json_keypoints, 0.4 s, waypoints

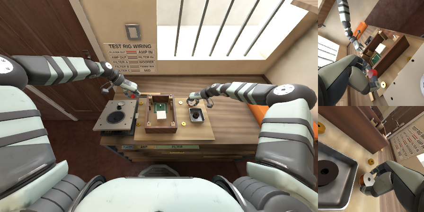R 570 -227 30, 1 0 -100, 43 90 1, 21, tips 13 16 104, 13 63 106, 5 36 62, -8 34 55. L 519 148 164, 0 1 -100, -1 100 1, 9, tips 14 -23 91, 15 -53 92, 6 -37 55, -8 -35 49. Base. Head 0 55. Camera 128 0 636, 57 0 -82, 0 -100 0
{"right": {"points": [568.3, -227.3, 149.9, 560.8, -245.9, 29.8, 578.5, -208.6, 30.0], "thumb": [12.5, 15.7, 104.3], "index": [12.7, 62.7, 105.5], "middle": [5.2, 36.5, 62.4], "ring": [-8.5, 33.9, 55.1]}, "left": {"points": [519.3, 147.0, 284.2, 518.9, 162.4, 164.3, 519.2, 133.2, 164.1], "thumb": [14.4, -23.2, 90.8], "index": [14.7, -52.8, 92.0], "middle": [5.6, -37.1, 54.6], "ring": [-8.4, -35.3, 48.8]}, "base": [0.0, 0.0, 0.000], "head": [0.002, 0.960]}

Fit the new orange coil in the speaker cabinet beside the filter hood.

{"right": {"points": [569.0, -227.9, 165.1, 565.0, -239.1, 45.0, 575.4, -216.7, 45.2], "thumb": [13.7, 32.2, 100.9], "index": [14.1, 46.8, 102.0], "middle": [5.2, 36.5, 58.6], "ring": [-8.5, 33.9, 51.7]}, "left": {"points": [519.7, 146.9, 284.0, 519.2, 157.7, 164.1, 519.5, 137.7, 163.9], "thumb": [14.3, -25.4, 89.7], "index": [15.7, -46.8, 89.3], "middle": [5.6, -37.0, 53.8], "ring": [-8.4, -35.2, 48.9]}}
